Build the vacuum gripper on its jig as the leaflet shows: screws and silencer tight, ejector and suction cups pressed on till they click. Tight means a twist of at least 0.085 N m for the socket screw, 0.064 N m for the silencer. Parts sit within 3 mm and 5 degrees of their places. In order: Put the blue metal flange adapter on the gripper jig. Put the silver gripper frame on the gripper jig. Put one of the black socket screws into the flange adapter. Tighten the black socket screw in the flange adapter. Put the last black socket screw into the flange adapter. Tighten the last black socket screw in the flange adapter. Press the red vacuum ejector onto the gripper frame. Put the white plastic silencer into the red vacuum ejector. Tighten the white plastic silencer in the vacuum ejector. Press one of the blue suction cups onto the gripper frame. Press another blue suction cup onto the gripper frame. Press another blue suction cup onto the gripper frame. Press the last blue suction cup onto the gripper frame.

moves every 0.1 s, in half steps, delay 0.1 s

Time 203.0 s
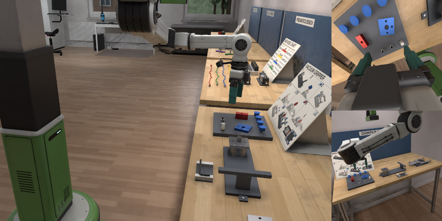C521 R577598538500600500454500411094e499539571

R534540464498510499500
R521530479
R512522486
R505512494
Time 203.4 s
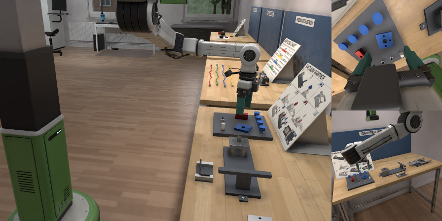C521 R584606531500600500448500414094e508543567

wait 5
R500498500
hold
hold
hold
R505520504500500500486
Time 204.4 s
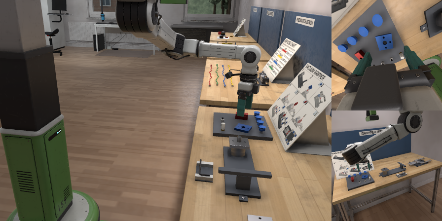C521 R584607531500600500448500414094e509544566

R510542506
R507560504
R502566501
R500560500
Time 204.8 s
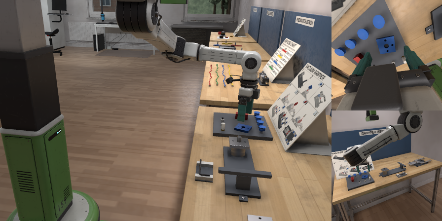C521 R585615532500600500448500414094e510548564

R500548500e501516490
R500530500
R499518502500500500460
R500508500500500500460
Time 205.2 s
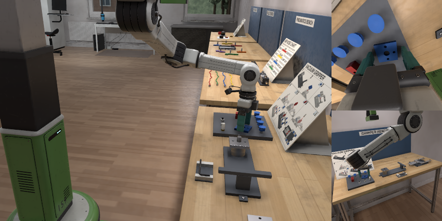C521 R585625532500600500448500414080e510552562

R500502500500500500460
R500498500500500500460
R500498500500500500490
R500498500501500498490
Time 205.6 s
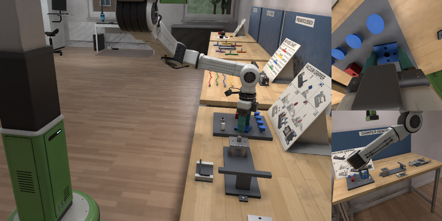C521 R585627532500600500448500414059e510553561

R500498500501500498490
R500498500500500500500
hold
hold
hold
